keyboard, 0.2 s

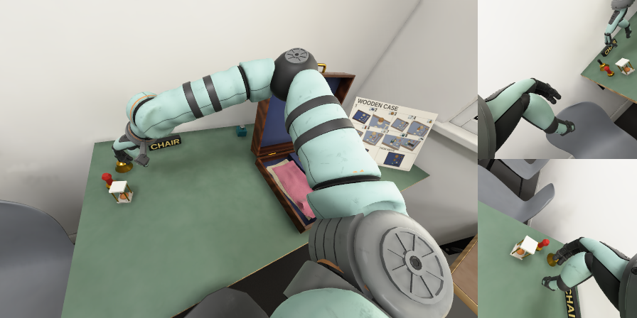R -234 375 310, 4 99 11, -99 2 15, 36, tips 13 15 105, 18 64 105, 4 64 105. L -449 244 7, -9 96 25, 32 26 -91, 49, tips 12 -8 105, 18 -70 105, 3 -70 105. Base. Head -41 35. Camera 504, 12 71 70, 99 -16 0

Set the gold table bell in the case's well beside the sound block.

R> a5 f2 w3 e1 L> x1
